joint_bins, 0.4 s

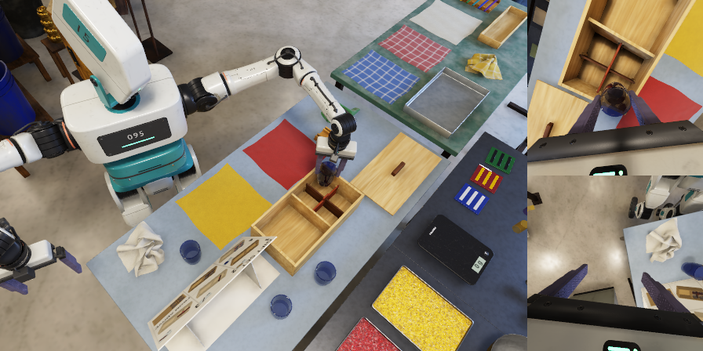R joints 126 64 -111 105 -72 97 -140, 420 -336 244, 0 0 -100, 0 100 0, 128. L joints -8 102 2 85 102 -85 -38, 376 585 154, 0 0 -100, -56 -83 0, 65. Torso joints 370. Base. Camera 899 41 1211, -48 25 -84, 42 91 4

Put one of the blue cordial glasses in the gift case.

128 128 128 128 128 128 128 255 124 126 128 128 126 132 128 121 128 128 128 128
